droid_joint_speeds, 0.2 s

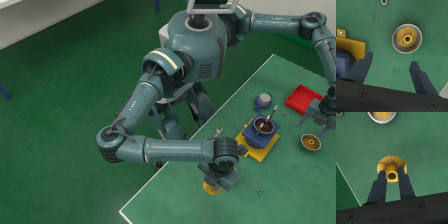R joints 102 74 -91 110 -84 98 -54, 402 -361 167, 0 0 -100, 100 1 0, 21. L joints 106 18 -112 71 110 -79 -41, 551 94 129, 0 0 -100, 100 1 0, 68. Torso joints 333. Base. Camera 488 -670 912, -41 45 -79, 74 68 0

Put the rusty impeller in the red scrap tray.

[0.24, -0.24, 0.26, 0.43, 0.40, 0.30, 0.75, 1.00, 0.38, 0.05, 0.24, 0.45, 0.13, -0.26, 0.43, 0.67, -0.001, 0.000, 0.000, 0.00]
